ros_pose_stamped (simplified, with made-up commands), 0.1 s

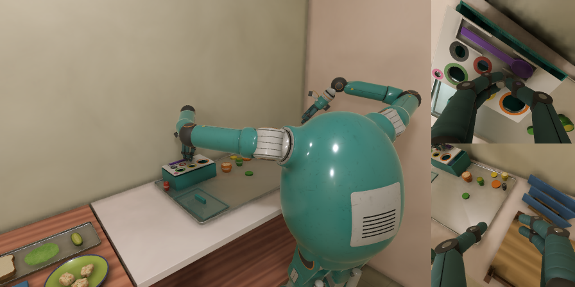R 476 -192 256, 41 49 -77, 76 -65 0, 53, tips 0 -36 145, 12 34 147, -12 35 147. L 546 424 118, -5 7 -100, 74 -66 -9, 3, tips 0 11 145, 12 -8 146, -12 -11 147. Base. Camera -783 638 689, 90 -24 -35, -28 -96 -6
right_pose: {position: {x: 0.4756, y: -0.1917, z: 0.2557}, orientation: {x: -0.855, y: -0.393, z: -0.308, w: 0.144}}
right_gripper: {position: 0.0533}
right_thumb: {thumb_x: 0.0000, thumb_y: -0.0359, thumb_z: 0.1451}
right_index: {index_x: 0.0115, index_y: 0.0343, index_z: 0.1468}
right_middle: {middle_x: -0.0115, middle_y: 0.0346, middle_z: 0.1466}
left_pose: {position: {x: 0.5461, y: 0.4242, z: 0.1185}, orientation: {x: -0.912, y: -0.409, z: 0.011, w: 0.043}}
left_gripper: {position: 0.0033}
left_thumb: {thumb_x: 0.0000, thumb_y: 0.0111, thumb_z: 0.1451}
left_index: {index_x: 0.0115, index_y: -0.0079, index_z: 0.1459}
left_middle: {middle_x: -0.0115, middle_y: -0.0107, middle_z: 0.1470}
base: {forward: 0.0000, left: 0.0000, turn_left: 0.000}

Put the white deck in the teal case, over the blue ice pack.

right_pose: {position: {x: 0.4760, y: -0.1917, z: 0.2553}, orientation: {x: -0.854, y: -0.394, z: -0.309, w: 0.143}}
right_gripper: {position: 0.0532}
right_thumb: {thumb_x: 0.0000, thumb_y: -0.0353, thumb_z: 0.1450}
right_index: {index_x: 0.0115, index_y: 0.0340, index_z: 0.1464}
right_middle: {middle_x: -0.0115, middle_y: 0.0340, middle_z: 0.1465}
left_pose: {position: {x: 0.5593, y: 0.4197, z: 0.1145}, orientation: {x: -0.912, y: -0.407, z: 0.010, w: 0.044}}
left_gripper: {position: 0.0000}
left_thumb: {thumb_x: 0.0000, thumb_y: -0.0030, thumb_z: 0.1387}
left_index: {index_x: 0.0115, index_y: 0.0001, index_z: 0.1429}
left_middle: {middle_x: -0.0115, middle_y: 0.0053, middle_z: 0.1400}
base: {forward: 0.0000, left: -0.0001, turn_left: 0.000}
